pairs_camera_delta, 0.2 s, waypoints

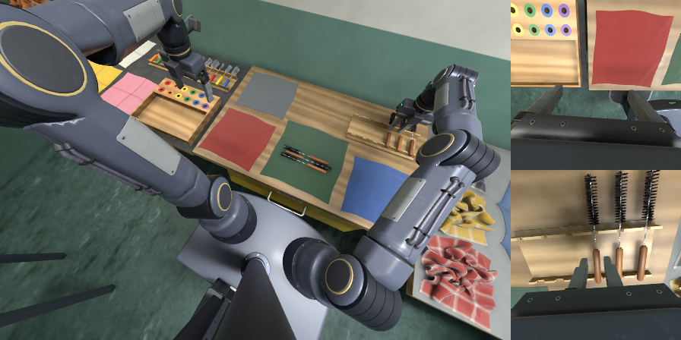R 569 -168 705, 0 40 92, 91 38 -17, 26. L -196 -254 560, 0 41 91, 87 45 -20, 110. Base. Head 30 66. Camera 1464, 0 -40 -92

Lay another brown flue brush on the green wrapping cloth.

R: position x=+0 y=+7 z=+13 rotation rx=+0.1 ry=+0.0 rz=-0.1 grip=+4 | L: position x=+0 y=+0 z=+0 | base forward=+0 left=+0 turn_left=+0.0
